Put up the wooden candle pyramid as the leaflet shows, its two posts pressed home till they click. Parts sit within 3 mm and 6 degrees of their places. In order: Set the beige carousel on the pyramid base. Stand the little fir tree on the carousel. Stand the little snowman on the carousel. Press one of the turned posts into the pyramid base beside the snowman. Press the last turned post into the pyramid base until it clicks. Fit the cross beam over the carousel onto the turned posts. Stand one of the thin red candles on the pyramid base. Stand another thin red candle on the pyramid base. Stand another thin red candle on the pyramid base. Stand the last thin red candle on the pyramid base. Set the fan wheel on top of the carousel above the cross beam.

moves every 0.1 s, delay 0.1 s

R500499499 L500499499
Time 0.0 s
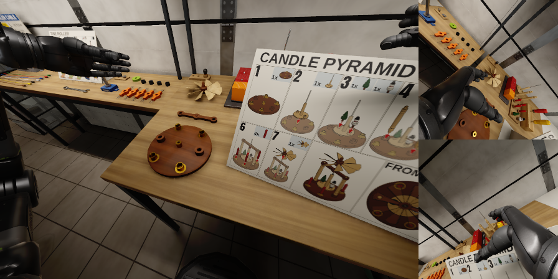C547 R572516317438527573573486567096t515488623i521606624m504606625r487607622l472604602e622573244 L440529348593530522532468411096t515512623i521394624m504394625r487393622l472396602e379573280 E514534

R500497498 L500496498
R500491497e503489492 L500491497e499492497
R500485496501500500500e504480486 L500485497501500500500e498485495
R500479495e504474483 L500478496e499479493
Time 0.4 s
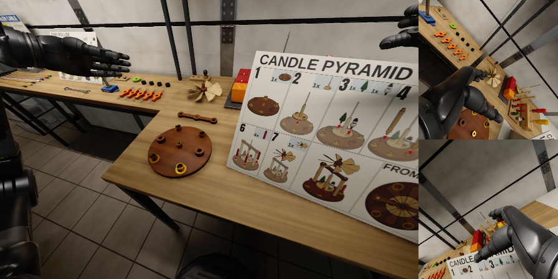C547 R572516318438527573573486567096t515488623i521606624m504606625r487607622l472604602e623573244 L441529349593530522532468411096t515512623i521394624m504394625r487393622l472396602e379574280 E514534

R500477497e501473485 L500476497e500476495
R501472498e500468487 L500471498e501472496
R501472499e499469490 L500472499e502473497
R501476499500500500500e499473490 L501476499e502476496
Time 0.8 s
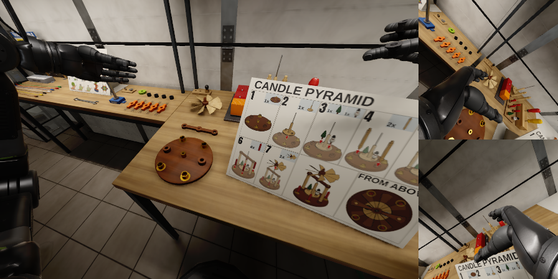C544 R574517324438526574573485567096t515488623i521606624m504606625r487607622l472604602e626572245 L442530355593530522531469410096t515512623i521394624m504394625r487393622l472396602e381575286 E514534

R500477499e498475490 L501478500e501477495
R500477499e498474491 L500477500e501476495
R500476499e498474492 L500475499e502476496
R501476499e498474492 L501476499e502476496
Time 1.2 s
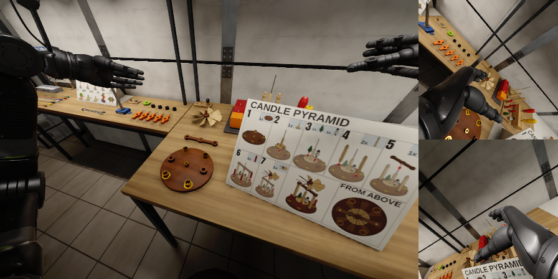C541 R576519331438526574573485567096t515488623i521606624m504606625r487607622l472604602e627573247 L444532362593530522531469410096t515512623i521394624m504394625r487393622l472396602e384576291 E514534

R501477499e499475492 L501477499e502477496
R501478500e499475493 L500477499e501477497
R501481500e499478493 L500480499e501480496
R500481499e499478494 L500481500e501480496
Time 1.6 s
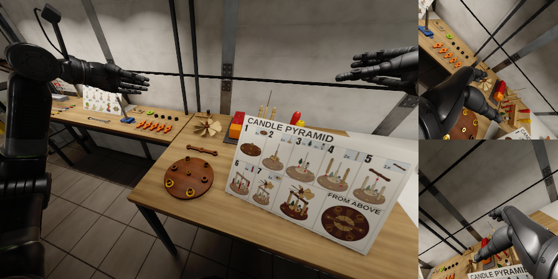C538 R577521336438526574573485567096t515488623i521606624m504606625r487607622l472604602e627573249 L446533368593530522531469410096t515512623i521394624m504394625r487393622l472396602e386577296 E514534

R500479499e498477495 L501479500e502479497
R501477499e498475495 L501477499e502477498
R501477500e499475495 L501477499e502478498
R501479500e499476496 L500479500e502479498
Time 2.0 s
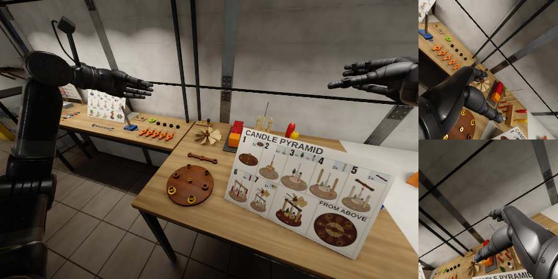C536 R579522341438526574573485567096t515488623i521606624m504606625r487607622l472604602e628574251 L447535372593530522531469410096t515512623i521394624m504394625r487393622l472396602e388579299 E514534

R500480500e499477496 L500479500e502479499
R500481500e499478496 L500480500e501479498
R501482500499500500500e499479496 L501482500e501481498
R501484499e500479495 L501484499e501482497
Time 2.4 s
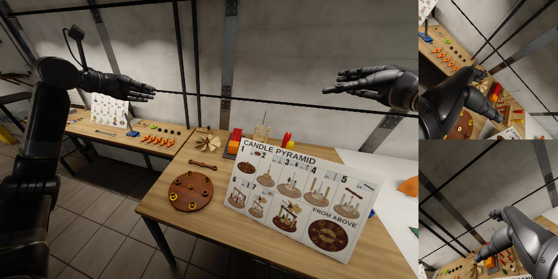C535 R580524344438527574573486567096t515488623i521606624m504606625r487607622l472604602e628573252 L448537376593530522531469410096t515512623i521394624m504394625r487393622l472396602e389579301 E514534

R500489499e501484494 L501488499e501487497
R500495499e501492496
L500498499499500500500
hold
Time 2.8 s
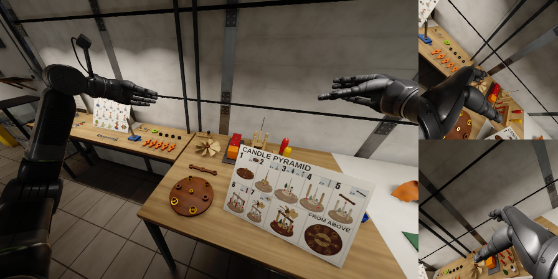C534 R580527346438527574573486567096t515488623i521606624m504606625r487607622l472604602e629573251 L449539378593530522531469410096t515512623i521394624m504394625r487393622l472396602e390580302 E514534

L500497499500500500500
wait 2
B500500499
B500500493
B501500484
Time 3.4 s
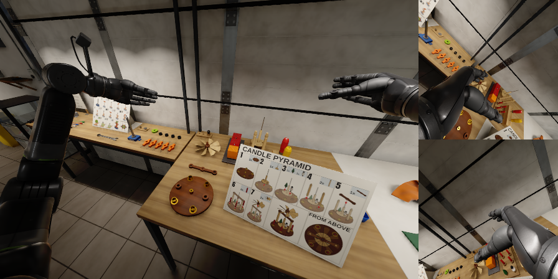C534 R580526346438527574573486567096t515488623i521606624m504606625r487607622l472604602e629573251 L449539378593530521531468410096t515512623i521394624m504394625r487393622l472396602e390580302 E514534

B502500473
B502500464
B502500456
B503499448
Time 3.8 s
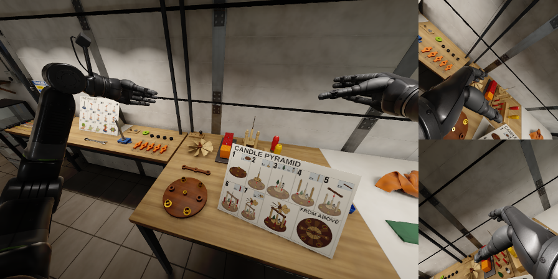C534 R580526346438527574573486567096t515488623i521606624m504606625r487607622l472604602e629573251 L449539378593530521531468410096t515512623i521394624m504394625r487393622l472396602e390580302 E514534

B503499441
B503500435
B503500429
B504499425
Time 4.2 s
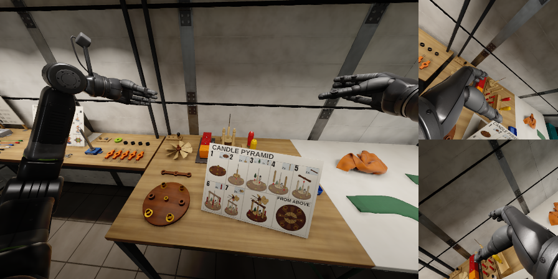C534 R580526346438527574573486567096t515488623i521606624m504606625r487607622l472604602e629573251 L449539378593530521531468410096t515512623i521394624m504394625r487393622l472396602e390580302 E514534

B504499421
B504500421
B504500421
B505499420
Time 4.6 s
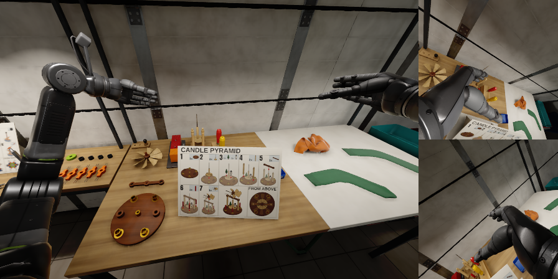C534 R580526346438527574573486567096t515488623i521606624m504606625r487607622l472604602e629573251 L449539378593530521531468410096t515512623i521394624m504394625r487393622l472396602e390580302 E514534

B504499422
B504500425
B504500429
B504499433
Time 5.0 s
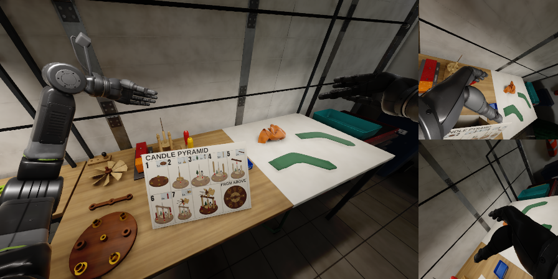C534 R580526346438527574573486567096t515488623i521606624m504606625r487607622l472604602e629573251 L449539378593530521531468410096t515512623i521394624m504394625r487393622l472396602e390580302 E514534

R500499499 L500499499 B503499440
B502500447
B502500455
B502500464
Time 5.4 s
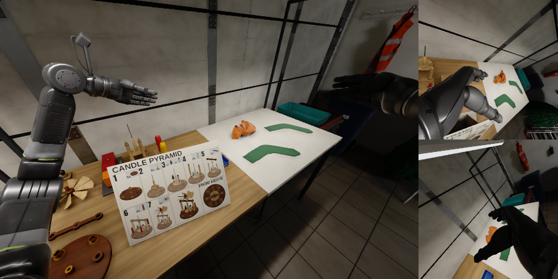C534 R580526346438527574573486567096t515488623i521606624m504606625r487607622l472604602e629573251 L449539378593530521531468410096t515512623i521394624m504394625r487393622l472396602e390580302 E514534

B502500473
B501500482
B500500492
hold
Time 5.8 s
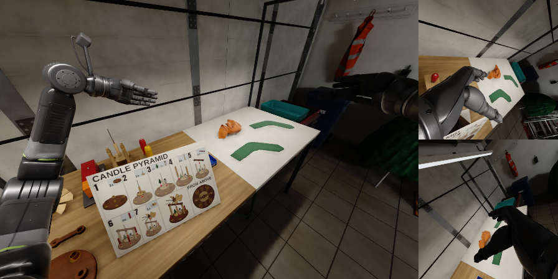C534 R580526346438527574573486567096t515488623i521606624m504606625r487607622l472604602e629573251 L449539378593530521531468410096t515512623i521394624m504394625r487393622l472396602e390580302 E514534

hold
E505500
E525502
E556505
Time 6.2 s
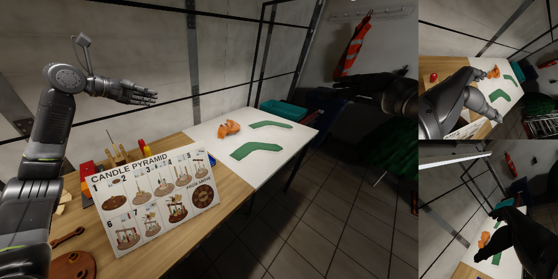C534 R580526345438527574573486566096t515488623i521606624m504606625r487607622l472604602e629573251 L449539378593530521531468410096t515512623i521394624m504394625r487393622l472396602e390580302 E515534

E589509
E617512
E632513
E633513
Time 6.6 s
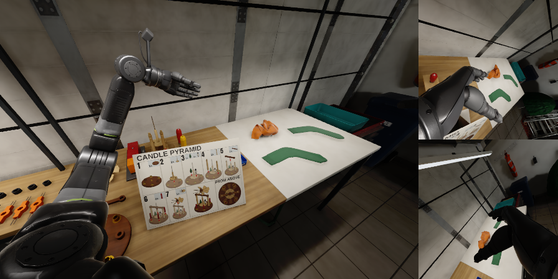C536 R613526314465527590591486540096t515488623i521606624m504606625r487607622l472604602e629572209 L499538386595530491501468405096t515512623i521394624m504394625r487393622l472396602e419579333 E533536

E617511
E588509
E552505
hold
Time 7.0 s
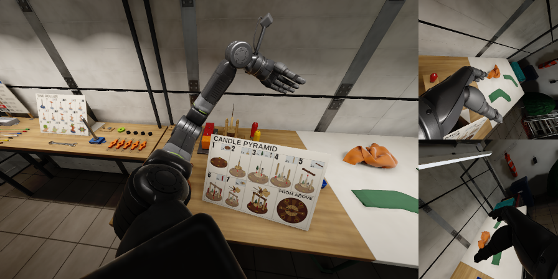C539 R641525246515527595598486489096t515488623i521606624m504606625r487607622l472604602e602571147 L578537366577530444453468418096t515512623i521394624m504394625r487393622l472396602e482578360 E563539

hold
hold
hold
hold
hold
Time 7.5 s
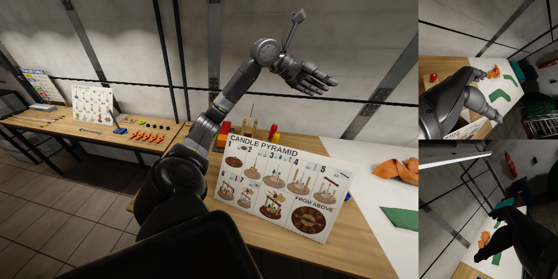C539 R641525234523527594597486481096t515488623i521606624m504606625r487607622l472604602e595571139 L589537359572530438446468422096t515512623i521394624m504394625r487393622l472396602e493578361 E568539

hold
Li499500500m500508500r500503501
Li497500500m500530494r500525500l501510505
Li495500500m501553474r501555484l504540505
Li495500500m502551453r502559458l507562483
Lm502529457r502537446l506551456
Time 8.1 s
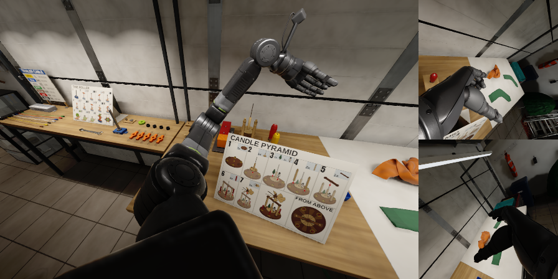C539 R641525234523527594597486481096t515488623i521606624m504606625r487607622l472604602e595571139 L589537359572530438446468422080t515512623i517395624m505439609r488436614l474424610e493578361 E568539

Lr501512463l503524456
Ll500502474
Lr501500496l500500494
Ll501500498
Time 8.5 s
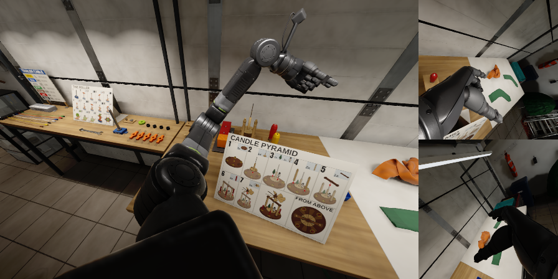C539 R641525234523527594597486481096t515488623i521606624m504606625r487607622l472604602e595571139 L589537359572530438446468422072t515512623i515395624m506456575r490460568l478461562e493578361 E568539

Ll501500498
Ll501500498
Ll500499499
Ri499500500m500491500r500498500
Ri497500500m500470494r500475500l501490505
Ri495500500m501447474r501445484l504460505
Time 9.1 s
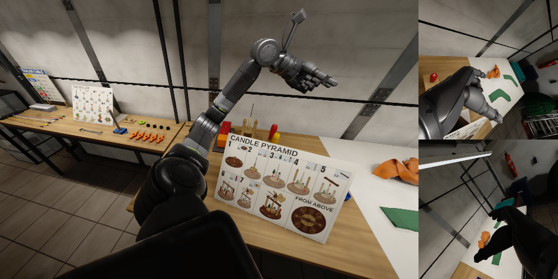C539 R641525234523527594597486481096t515488623i521606624m504600625r487605622l472604602e595571139 L589537359572530438446468422072t515512623i515395624m506456575r491460566l479461560e493578361 E568539

Ri495500500m502450453r502441459l507438483
Rm502471457r502463446l506449456
Rm501491476r501488463l503476456
Rm500499493r501499485l500498474
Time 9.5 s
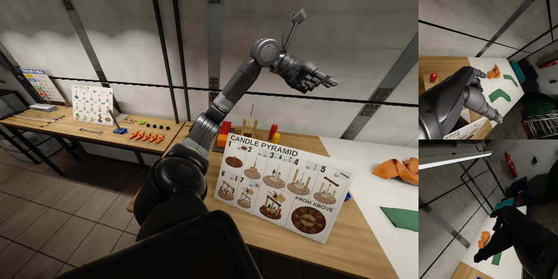C539 R641525234523527594597486481072t515488623i515605624m506544578r489540574l479538576e595571139 L589537359572530438446468422072t515512623i515395624m506456575r491460566l479461560e493578361 E568539

Rr501500496l500500494
Rm500500499l501500498
Rr500500499l501500498
Rl501500498
Rl500501499
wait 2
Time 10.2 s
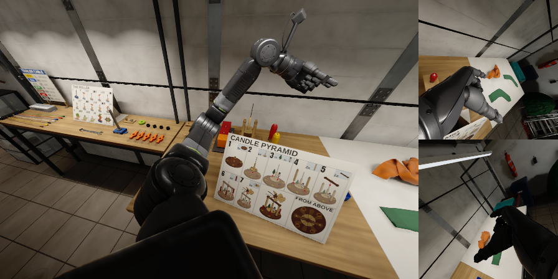C539 R641525234523527594597486481072t515488623i515605624m506544574r490540566l479539560e595571139 L589537359572530438446468422072t515512623i515395624m506456575r491460566l479461560e493578361 E568539

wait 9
R496503502500499503500t500502501i500494502 L499506500502498501500t500498501i500506502
R492509505500497506500t500507502i500487502 L498514502504497503500t500493502i500513502
R488515510500495510500t500512501i500484501 L497523504507494505500t500488501i500516501
R484521515500494514500t500513501i500488500 L496530506510492507500t500487501i500512500
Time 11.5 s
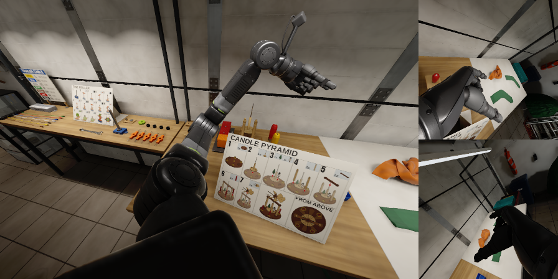C539 R640526235520528594598490482067t515490624i515599626m506544574r490540566l479539560e595571139 L589540359573533440449469420066t515510624i515401626m506456575r491460566l479461560e492579361 E568539

R479528520500492518500i500491500 L495535509511490509500i500509500
R475533523500491521500i500489500 L494537512512489509500i500511500
R473536525500490523500i500489500 L493536515513489510500i500511500
R472538527500489525500t500502498i500489500 L492535518513490510500t500498498i500511500
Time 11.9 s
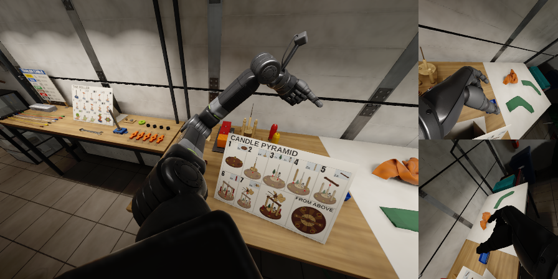C539 R632538243503531595599514493044t515504626i515583626m506544574r490540566l479539560e596574142 L588555364575550457463477410044t515496626i515417626m506456574r491460566l479461560e484580361 E568539

R473539527500489525500t500507499i500495500 L490534524510492507500t500493499i500505500
R472539526500489525500t500510500i500496500 L487535530507494505500t500490500i500505500
R469534524499489525500t500511500 L484533536504496503500t500489500
R465529522499489526500t500511500 L482529540503497502500t500489500
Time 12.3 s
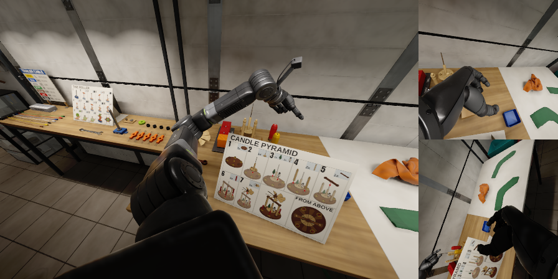C539 R619554255477527594587548507034t515510624i515574626m506544574r490540566l479539560e597580148 L583571375573563474476488404034t515490624i515427626m506456574r491460566l479461560e475580361 E568539

R459524519499489528500t500508499i501490498m500500499r500500499l500500499 L480524543503498502500t500498499i500504499
R454520517498488530500t499500500i500499500m501500500r500500499 L480521544502498502500t501488498i502515496m500500498r500500498l500500498
R451518516498488531500t499500500m500500501r499500500 L480519545502498502500t500497500i500499500m500501500r499500500l500500499e484493498
R451517515498488532500t500501500m500500501r500500501 L480518545503498502500t500494500i500502500m500501500
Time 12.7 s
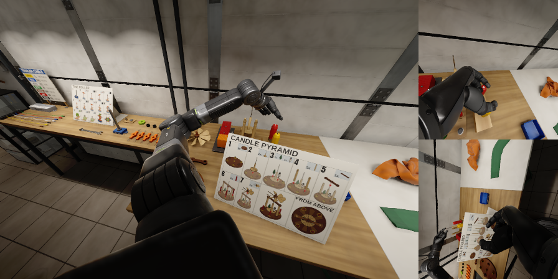C539 R601565263454514588559579518021t515520624i516568625m506544574r490540566l479539559e597587155 L576582393572566479480491403021t515481624i516434624m506456574r491460566l479461560e465579359 E568539

R451513514497488533500 L480517546503498502500t499501501i498492502m500500501r500500501l500500501
R452508512497488534500 L480518546503497502500i499496501
R452499510496489536500t500501500 L479519546
R453491508495489538500 L479519545502497502500i500498500
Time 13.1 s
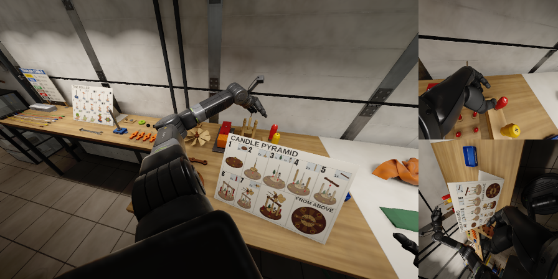C539 R580570269439492579513597520022t515521624i515571626m506544575r490540566l479539559e596595163 L567591413571569483483493402018t515477624i515431626m506457574r490460566l478461560e462578359 E568539

R454484506495488540500 L480518546503497502500
R458480506495488541500 L480517546503497502500
R467476505493489541500 L480518545503498502500
R476473505491490541500 L482518544503498502500
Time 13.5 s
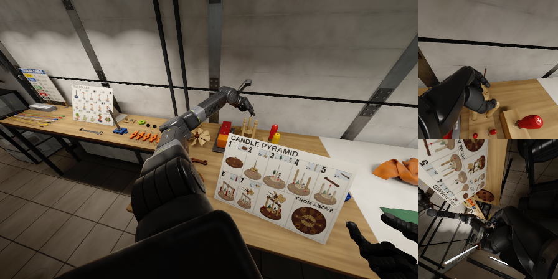C539 R561563272440462571456589510022t515521624i515572626m506544575r490540566l479539559e592604173 L559599432569571487486496401020t515478625i515429626m506456574r490460566l478461560e467581359 E568539

R483470505490491540500 L492521535503497501500
R487468505490491541500 L502524524503497501500
R494468506489492541500 L509521511502498502500
R501469508488493540500 L510513502
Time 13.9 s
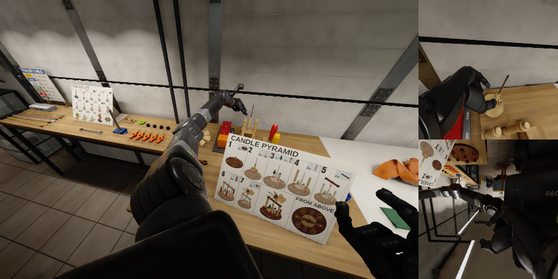C539 R554550275460442571413549491022t515521624i515572626m506544575r490540566l479539559e587611181 L554609448569572491488499401020t515478625i515429626m506456574r490460566l478461560e479583359 E568539

R507469510486493539500e489511519 L507505498501499501500
R512471511486493539500e490509517
R516474513485493540500
R520478515484494539500
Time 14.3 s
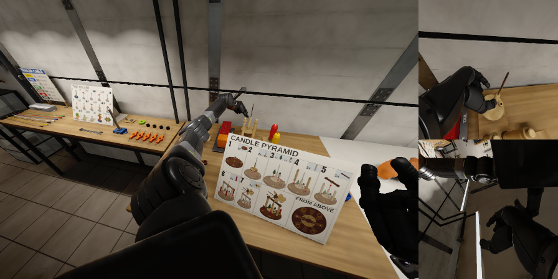C539 R557538280486442580403491476022t515521624i515572626m506544575r490540566l479539559e582615188 L557612449567574493489500401020t515478625i515429626m506456574r490460566l478461560e483584359 E568539

R524483517484494538500
R527487517483494538500
R529491518482495539500
R530495518482496538500
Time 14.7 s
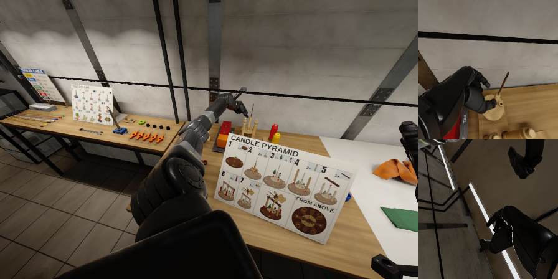C539 R567531288504461592427436477022t515521624i515572626m506544575r490540566l479539559e583614190 L557612449567574493490500401020t515478625i515429626m506456574r490460566l478461560e483584359 E568539

R530501517482497538500
R529506516481497537500
R529511515480498538500
R529513513480499537500
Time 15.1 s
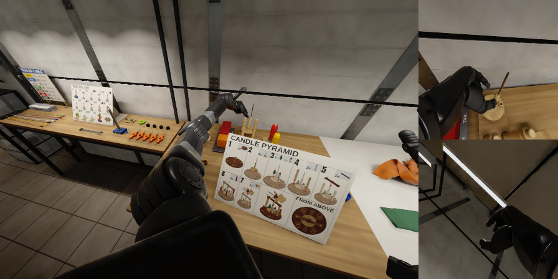C539 R580533296511493599473404496022t515521624i515572626m506544575r490540566l479539559e589607189 L557612449567574493490500401020t515478625i515429626m506456574r490460566l478461560e483584359 E568539

R528518509479501537500
R525522505478503536500
R523525501477504536500e516471494
R521526498478505536500e514472495
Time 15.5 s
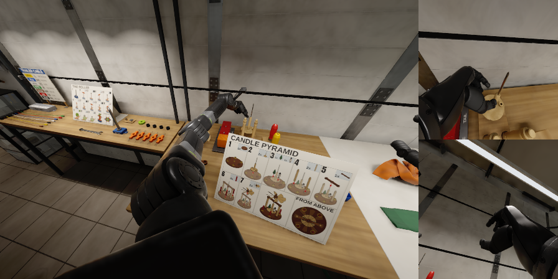C539 R591542301505527596526407525022t515521624i515572626m506544575r490540566l479539559e596597185 L557612449567574493490500401020t515478625i515429626m506456574r490460566l478461560e483584359 E568539

R519528492477508535500
R516528485477510533500
R512526478478511529500
R509524474479511526500e507480497
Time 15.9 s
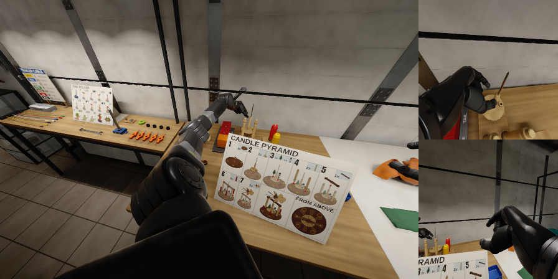C539 R598555298492555583569443544022t515521624i515572626m506544575r490540566l479539559e601587183 L557613449567574493490500401020t515478625i515429626m506456574r490460566l478461560e483584359 E568539

R507520475481510522500e507481497
R506517478483509518500e505484499
R505514482486508515500
R504511486489506512500
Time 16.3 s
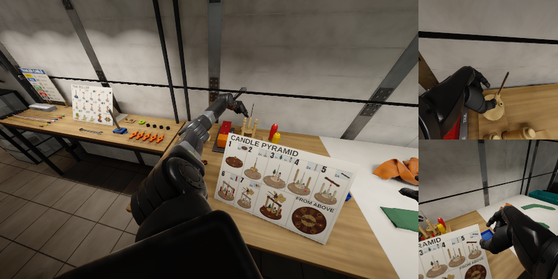C539 R601565288482572567589482543022t515521624i515572626m506544575r490540566l479539559e603581181 L557612449567574493490500401020t515478625i515429626m506456574r490460566l478461560e483584359 E568539

R502508490493504508500
R501504493495502505500
R501501495
hold
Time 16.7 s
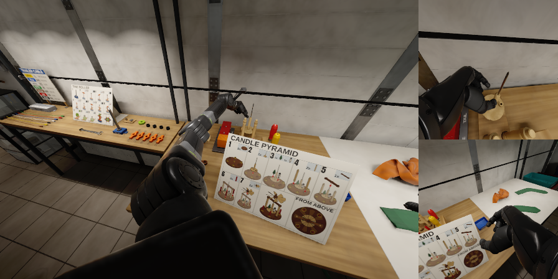C539 R603569284476576560593499538022t515521624i515572626m506544575r490540566l479539559e604579181 L557613449567574493490500401020t515478625i515429626m506456574r490460566l478461560e483584359 E568539

R499499498500501500500
R499499499
hold
hold
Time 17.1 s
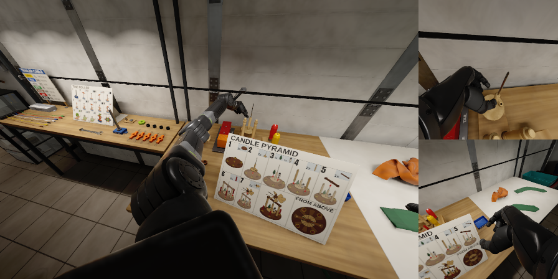C539 R603569284476577560593500537022t515521624i515572626m506544575r490540566l479539559e604578182 L557613449567574493490500401020t515478625i515429626m506456574r490460566l478461560e483584359 E568539

hold
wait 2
R499498497 L500497497
L500496496
hold
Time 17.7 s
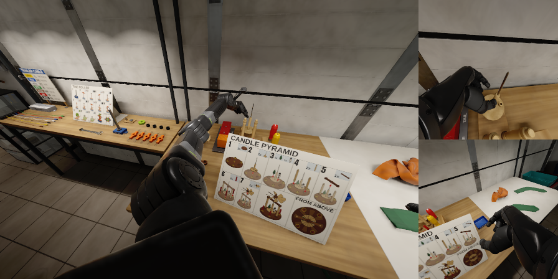C539 R603569284476577559593500537022t515521624i515572626m506544575r490540566l479539559e604578181 L557612448567574493490500401020t515478625i515429626m506456574r490460566l478461560e483584359 E568539

hold
hold
R500499498 L503504498
L506510498
L509515497
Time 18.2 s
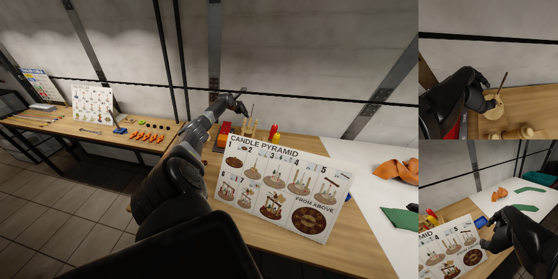C539 R603569283476577559593500537022t515521624i515572626m506544575r490540566l479539559e604578181 L558613448567574493490500401020t515478625i515429626m506456574r490460566l478461560e483585359 E568539

L510514497t500496500i500503500
L510512497t500494500i500505500
L508508498i500505500
L505503498t500495500i500506500
